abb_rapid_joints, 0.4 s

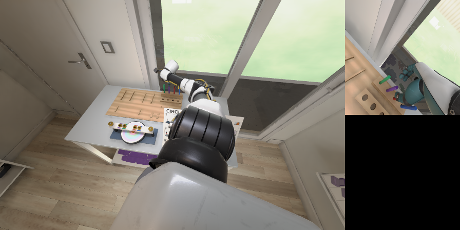R joints 4 62 60 37 -51 46, 347 -771 956, 0 0 -100, 48 -88 0, 38, tips 15 20 124, 24 73 125, 7 74 125, -10 40 66, -22 39 59. Torso joints 455. Base. Head -67 53. Camera 19 -76 1549, 23 -55 -80, -92 -39 0
MoveAbsJ [4.4,61.7,59.7,37.0,-51.1,45.8], vmax, fine, tool0;
g_MoveTo 38.1;
Set_thumb [15.2,20.4,124.3];
Set_index [23.9,73.5,125.0];
Set_middle [6.7,73.7,125.1];
Set_ring [-9.8,40.2,66.1];
Set_little [-21.5,39.3,59.4];
Set_torso [455.1];
Set_base [0.0,0.0,0.0];
Set_head [-67.0,53.1];

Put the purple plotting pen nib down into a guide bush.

MoveAbsJ [5.2,60.9,58.8,36.1,-50.7,45.3], vmax, fine, tool0;
g_MoveTo 36.7;
Set_thumb [15.2,22.4,124.3];
Set_index [23.9,71.5,124.9];
Set_middle [6.7,71.7,125.1];
Set_ring [-9.9,40.4,65.5];
Set_little [-21.4,39.1,59.6];
Set_base [-0.1,-0.1,0.0];
Set_head [-67.0,53.0];
